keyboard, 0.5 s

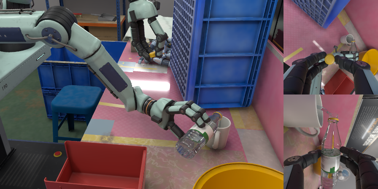R 182 491 637, 75 0 -66, -4 -100 -5, 51, tips 0 -37 176, 15 36 178, -15 36 177. L 42 319 841, 31 94 -16, 67 -33 -66, 18, tips 0 21 176, 15 -22 178, -15 -18 177. Camera 613, 0 50 87, 100 -1 0

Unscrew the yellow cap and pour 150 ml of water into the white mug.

R> w1 k1 j1 x14 L> x15 index 0 1 -1 middle 0 -1 0
